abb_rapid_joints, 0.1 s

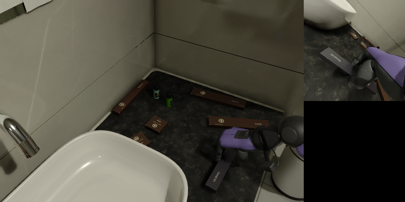R joints -30 2 111 56 -64 -29, 458 123 34, 10 -1 -99, 99 -3 10, 29, tips 15 21 122, 23 65 123, 6 64 123, -8 29 71, -17 30 62. Torso joints 433. Camera 393 636 703, 39 -63 -67, -86 -51 -1
MoveAbsJ [-30.1,2.1,110.9,55.6,-64.1,-28.6], vmax, fine, tool0;
g_MoveTo 28.9;
Set_thumb [14.9,20.6,122.1];
Set_index [23.5,64.5,123.2];
Set_middle [6.4,64.5,122.6];
Set_ring [-8.4,29.4,71.3];
Set_little [-16.7,30.2,62.1];
Set_torso [432.8];

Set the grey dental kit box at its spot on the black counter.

MoveAbsJ [-30.0,3.7,111.2,59.3,-65.2,-32.7], vmax, fine, tool0;
g_MoveTo 13.9;
Set_thumb [16.3,34.9,119.1];
Set_index [22.6,58.0,122.0];
Set_middle [6.1,58.6,120.6];
Set_ring [-8.3,28.4,67.3];
Set_little [-15.9,30.3,59.3];
